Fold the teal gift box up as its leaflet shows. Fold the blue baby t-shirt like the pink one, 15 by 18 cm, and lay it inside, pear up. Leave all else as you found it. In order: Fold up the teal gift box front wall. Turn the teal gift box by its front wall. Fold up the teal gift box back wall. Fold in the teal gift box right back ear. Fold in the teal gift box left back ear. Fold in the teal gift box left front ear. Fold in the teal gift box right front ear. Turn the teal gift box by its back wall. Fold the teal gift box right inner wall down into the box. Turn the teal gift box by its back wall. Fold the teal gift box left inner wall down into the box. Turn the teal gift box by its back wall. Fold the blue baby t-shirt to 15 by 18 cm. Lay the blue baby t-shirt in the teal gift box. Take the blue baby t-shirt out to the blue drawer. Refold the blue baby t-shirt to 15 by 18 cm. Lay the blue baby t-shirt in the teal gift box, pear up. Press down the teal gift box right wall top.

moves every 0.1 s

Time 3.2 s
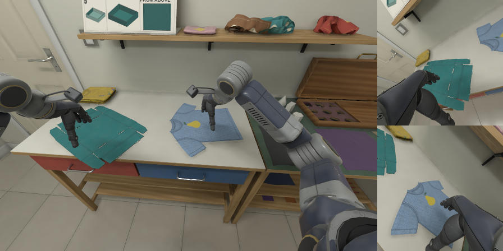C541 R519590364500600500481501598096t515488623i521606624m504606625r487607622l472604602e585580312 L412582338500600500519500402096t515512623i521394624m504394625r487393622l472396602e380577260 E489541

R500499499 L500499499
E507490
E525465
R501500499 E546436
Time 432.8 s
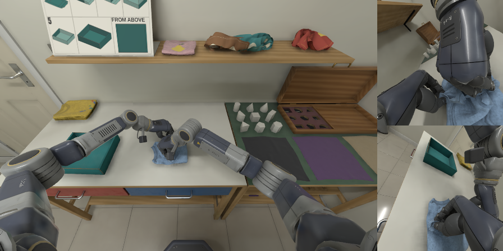C546 R477649342506600497410506542000t514537625i521550625m504548626r488547621l472549609e564608296 L474648370519598509411521460001t514464624i520448626m504449626r487454622l473451610e402587293 E500546

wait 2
Rt503523491i498488495m501495497r499501501l500501501 Lt503479493i500510496m500507497r500498500l500499500
Rt502512495i499498498m500503498r499507501l498506501 Lt502489496i500502498m500500498r500492500l499493500
Rt501499498i501509500m500511499r500511500l499513501 Lt501500499i501493499m500492499r500488500l499488500
Rt501494500i501510500m500512500r500513500l500513500 Lt501504500i500491500m500490499r500486500l500486500
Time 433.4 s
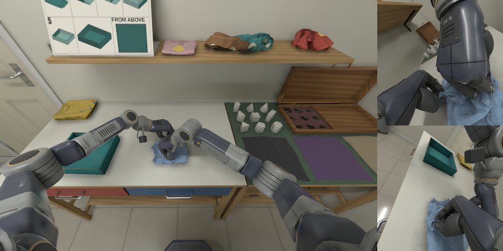C546 R477649342506600497410506542000t514539624i520553625m504552625r487553622l471555610e564608296 L474648370519598509411521460003t514463624i521445625m504446625r487447622l472445610e402587293 E500546

Rt501492500i501511499m501512500 Lt501506501i500492500m500491500r500491500l500491500
Ri500507500m500506500r500505500l501505499 Lm500495500
Rt500498500i500502500m500502500 Lt500502500i500499500m500499500
hold
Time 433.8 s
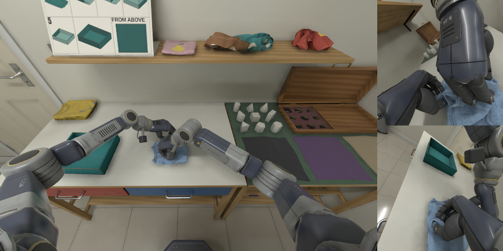C546 R477649342506600497410506542017t515531624i521563625m504563625r487562622l472565609e564608296 L474648370519598509411521460017t515469625i521437625m504437625r487438622l472436610e402587293 E500546

R500496499t500499500i500501500m500501500r500502500l500502500 L500495499500500501500t500501500i500499500m500499500r500498500l500498500
R500489499501499501500t500499500i500501500m500501500l500501500 L500489499499501502500
R502485499501498502500t500497500i500502500m500502500r500503500l500502500 L502485500499501503500t500503500i500497500m500497500r500497500l500497500
R505486500501498503500m500502500 L506484500499502504500
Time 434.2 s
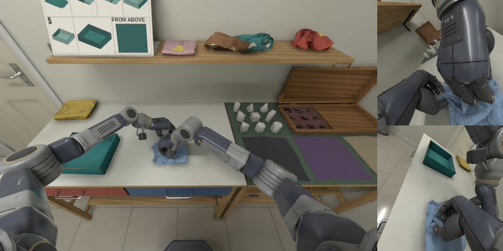C546 R477645342505600498409505541019t515530624i521564625m504564625r487564622l473566609e565608296 L474645370517598508410518461019t515470625i521436625m504436625r487436622l472434610e402584294 E500546

R509488500502498504500t500497500i500503500m500503500r500503500l500503500 L510487500498503505500t500503500i500497500m500497500r500497500l500497500
R515490500502497506500 L513490502497503507500
R519493500502496507500t500497500i500503500m500503500r500503500l500503500 L517493502497503508500t500503500i500498500m500497500r500497500l500497500
R521496501503497507500 L519496502497503508500t500502500e522484519
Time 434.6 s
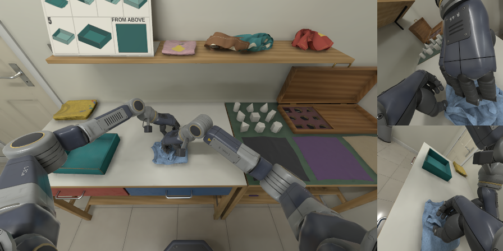C546 R482641343496600501407496537025t515527624i521567625m504567625r487568622l473569609e571610292 L479641371507600503407508464025t515473624i521433625m504433625r487432622l472431610e407577300 E500546

R521499501503497507500t500497500i500503500m500502500r500502500l500503500 L519499502497503508500t500503500i500498500m500498500r500498500l500497500e525487518
R520502500502496507500i500502500l500502500 L518502502498503508500i500498500e526491516
R518506500502496507500i500502500m500502500r500502500l500502500 L518505501498503508500t500502500i500498500m500498500r500498500e527493514
R516509500502497506500 L517508500497503508500e529495513
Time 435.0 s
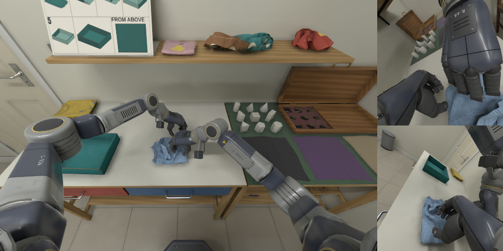C546 R490642344485599505406484531030t515524624i521570625m504569625r487570622l473572609e577615284 L486642372495600499405495469030t515476624i521431625m504431625r487430622l472428610e417572307 E500546

R515510500502497506500t500498500i500501500m500502500r500502500l500501500 L515509500498503507500t500502500i500498500r500498500l500499500
R514510500502497506500i500501500l500501500 L514509500498502506500m500499500
R510507500501498504500 L511507499499501505500
R505503500 L505503499
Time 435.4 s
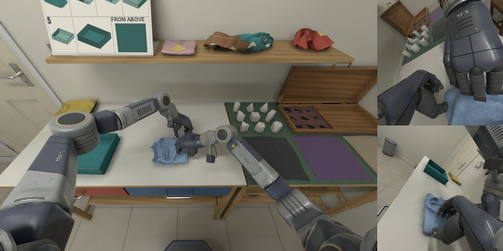C546 R495645344477597506407476527033t514523624i521571625m504571625r487572622l473573609e579619277 L492645372485599495405485472033t515477624i521429625m504429625r487428622l472427610e427571311 E500546

R501501499
hold
hold
hold
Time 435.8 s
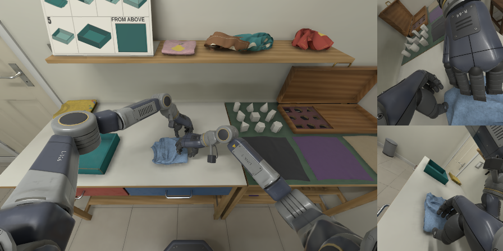C546 R496646344477597506407476527033t514522624i521571625m504571625r487572622l473573609e579619277 L492646372485599496405485472033t515477624i521429625m504429625r487428622l472427610e428571311 E500546

hold
hold
R499506497 L501507496
R499514496 L503514493
R500517497 L502516493
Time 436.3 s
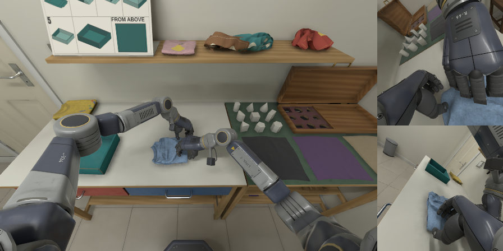C546 R495650343477597506407476527033t514522624i521571625m504571625r487572622l473573609e578620276 L493650371485599496405485472033t515477624i521429625m504429625r487428622l472427610e428573311 E500546

R501515499 L501515494
R501513499 L499513497
R500510499 L498510498
R500507499 L498506499
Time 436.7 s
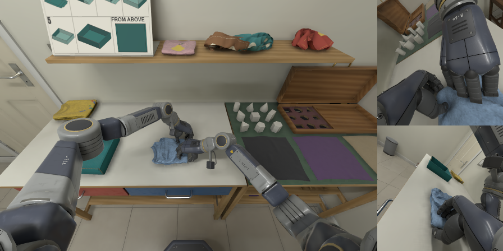C546 R495655344477597506407476527033t514522624i521571625m504571625r487572622l473573609e577621274 L492655370485599496405484472034t515478624i521429625m504429625r487428622l472427610e428577310 E500546

R500504499 L499504499
L500503499
R499503499500499500500t501499501
hold
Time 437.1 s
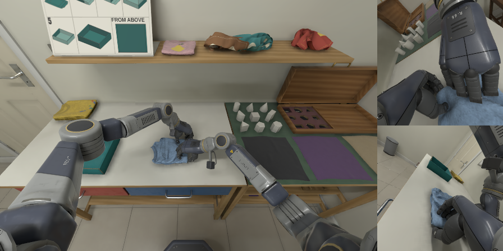C546 R496655344477597506407476526033t515523624i521571625m504571625r487572622l473573609e577621275 L492656371485599496405484472034t514478624i521429625m504429625r487428622l472427610e429577311 E500546

Lt501499500
hold
hold
hold
Rt501498501
hold
hold
Lt501498500
Rt500497500
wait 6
Lt501498500
Rt500497501
hold
hold
hold
hold
Rt501496500 Li500500501
hold
hold
Lt501499500
hold
Li500499500
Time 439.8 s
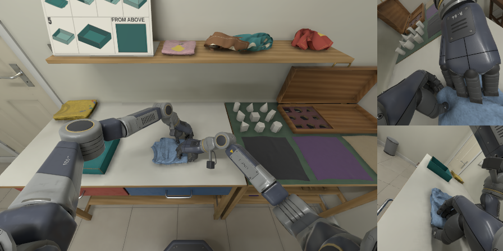C546 R496655344477597506407476526033t515523624i521571625m504571625r487572622l473573609e577621275 L492655371485599496405485472033t515477624i521429626m504429625r487428622l472427610e429577311 E500546

Rt501496501 Li500499499
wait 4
Rt500496501
hold
hold
Rt500500501i500497500m500497500r500496500l500497500 Lt501496500i500502500m500503500r500504500l500503500
Rt500504500i500496500m500495500r500495500l500495500 Lt500494500i500504500m500505500r500506500l500505500
Rt500505500i500496500r500495500l500495500 Lm500505500r500506500l500505500
